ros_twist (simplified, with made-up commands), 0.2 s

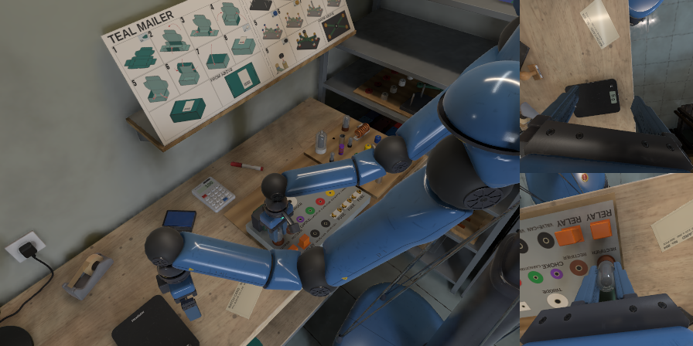R 476 155 910, 0 0 -100, 17 99 0, 28. L 500 494 1046, 0 0 -100, -86 50 0, 94. Base. Camera 86 670 1880, 44 -52 -73, -80 -59 -7

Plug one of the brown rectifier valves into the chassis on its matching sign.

right_twist: {linear: {x: 0.001, y: -0.002, z: 0.010}, angular: {x: 0.00, y: 0.00, z: 0.00}}
right_gripper: {position: 0.040}
left_twist: {linear: {x: 0.000, y: 0.000, z: 0.000}, angular: {x: 0.00, y: 0.00, z: 0.00}}
left_gripper: {position: 0.094}
cmd_vel: {linear: {x: 0.000, y: 0.000}, angular: {z: 0.00}}
